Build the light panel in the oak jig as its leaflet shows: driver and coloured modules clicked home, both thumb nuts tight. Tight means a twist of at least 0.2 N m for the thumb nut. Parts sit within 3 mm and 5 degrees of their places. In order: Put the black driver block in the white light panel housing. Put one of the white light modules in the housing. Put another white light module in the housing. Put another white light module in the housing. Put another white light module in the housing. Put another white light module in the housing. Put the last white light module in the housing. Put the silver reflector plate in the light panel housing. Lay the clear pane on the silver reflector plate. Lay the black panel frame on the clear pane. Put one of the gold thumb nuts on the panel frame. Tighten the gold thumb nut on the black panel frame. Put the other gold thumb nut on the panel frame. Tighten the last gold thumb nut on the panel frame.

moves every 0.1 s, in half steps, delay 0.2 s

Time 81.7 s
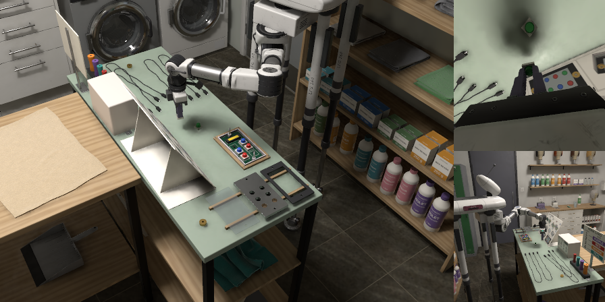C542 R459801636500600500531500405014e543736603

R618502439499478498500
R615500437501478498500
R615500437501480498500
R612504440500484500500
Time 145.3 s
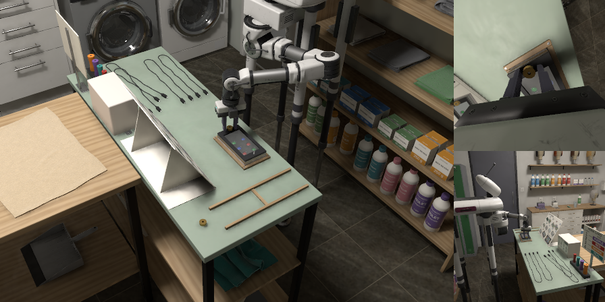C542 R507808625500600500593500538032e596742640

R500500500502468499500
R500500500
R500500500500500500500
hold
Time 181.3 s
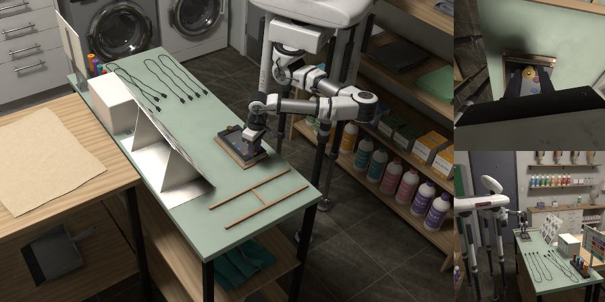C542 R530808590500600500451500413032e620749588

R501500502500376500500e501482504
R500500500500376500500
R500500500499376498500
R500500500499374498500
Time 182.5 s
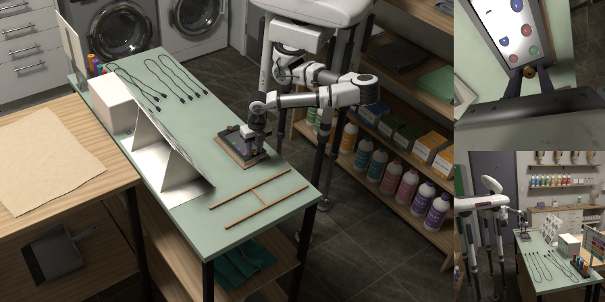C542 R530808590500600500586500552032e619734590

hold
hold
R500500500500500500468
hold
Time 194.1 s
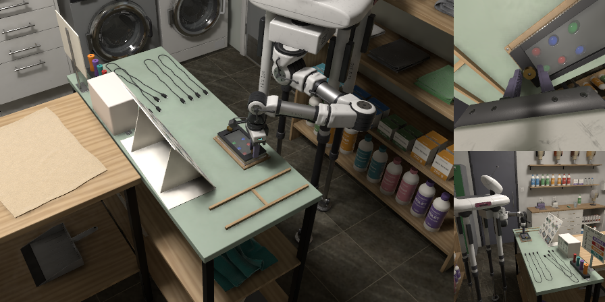C542 R530809590500600500477500597032e620759586

R502500499500396500500
R500500500500378500500
R500500500500374500500
R500500500500374500500e501486502
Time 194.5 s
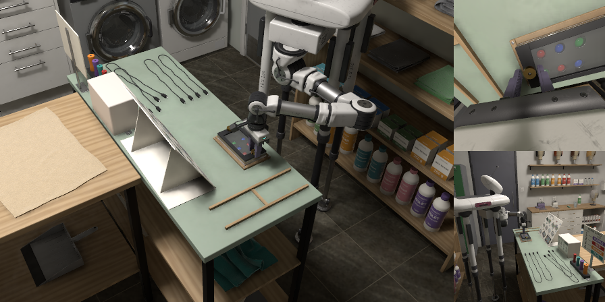C542 R530809590500600500442500582032e620757587

R500500500500376500500
R500500500502376499500
R500498500502376499500e501484502
R500498500500374500500
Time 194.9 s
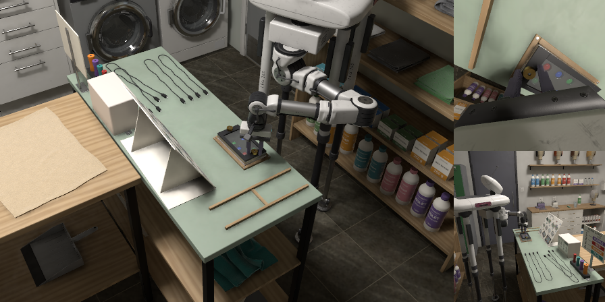C542 R530809590500600499400500508032e621754587

R500500500499374498500
R500500500499376498500e500486500
R498500501500376500500
R498500501500376500500
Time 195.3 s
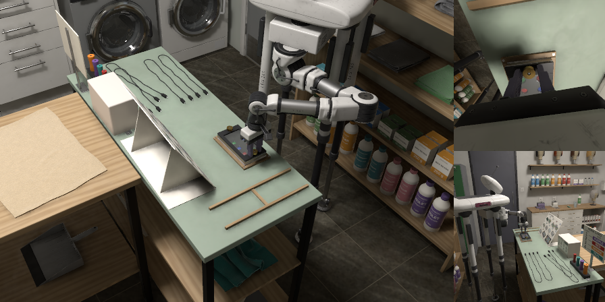C542 R530809590500600500430500429032e621749588

R501500502500374500500
R502500499499376498500
R500500500500376500500
R500500500500376500500e499480504
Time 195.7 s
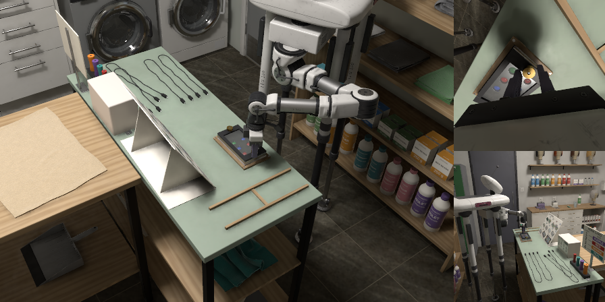C542 R530809590500600500509500400032e620746588

R500500500500374500500
R500500500499374498500
R500500500499374498500
R500500500499376498500e497478503
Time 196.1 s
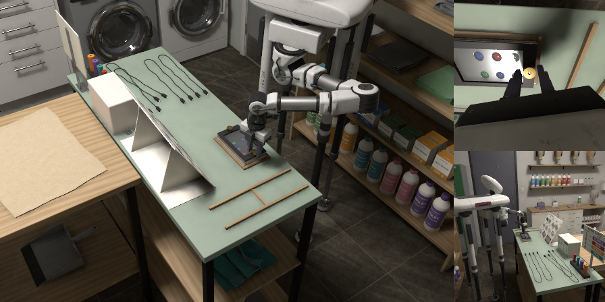C542 R530809590500600500582500443032e620741589

R500500500500376500500
R500500500500376500500
R500500500500394500500
R500500500500438500500
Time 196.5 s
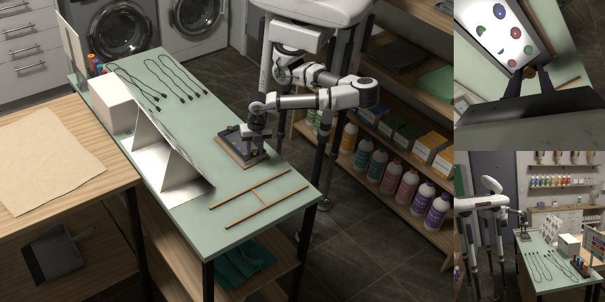C542 R530809590500600500596500526032e619736590

R500500500500478500500
hold
hold
R500500500500500500468
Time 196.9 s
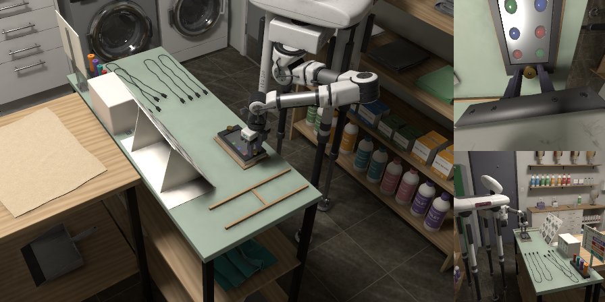C542 R530809590500600500572500569032e619732591

hold
hold
hold
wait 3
R500500500
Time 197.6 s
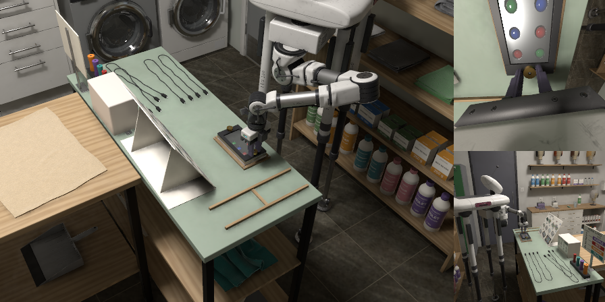C542 R530809590500600500572500569024e619732591

R500500500500518500500
R500500500500564500500
R500500500500604500500
R500500500500622500500
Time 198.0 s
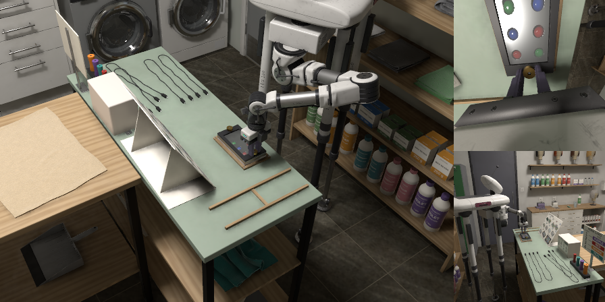C542 R530809590500600500578500563023e619732591

R500500500501624502500e505534494
R500500500501624502500
R500500500501624502500
R500500500501624502500
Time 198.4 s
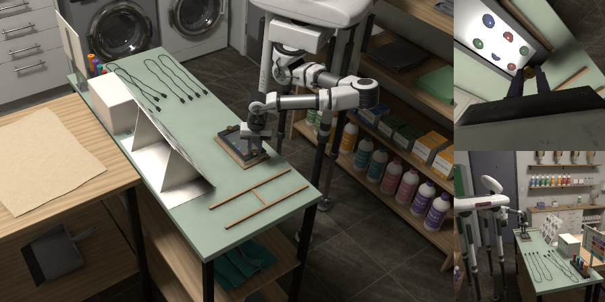C542 R530809590500600500599500484023e620737589

R500500500501626502500
R500500500501626502500
R500500500501624502500
R500500500500624500500
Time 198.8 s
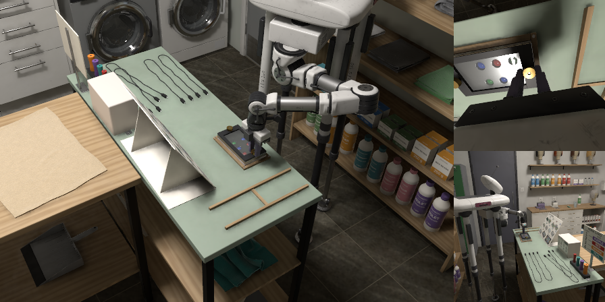C542 R530809590500600500551500414023e620743589

R500500500500624500500
R500500500500626500500e501528496
R500500500501626502500
R499500498501626502500
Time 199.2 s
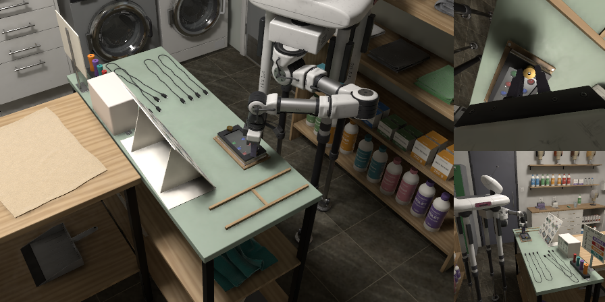C542 R530809590500600499468500405023e620747588

R499500498500624500500
R499500498500624500500
R499500498500624500500
R499500498500624500500
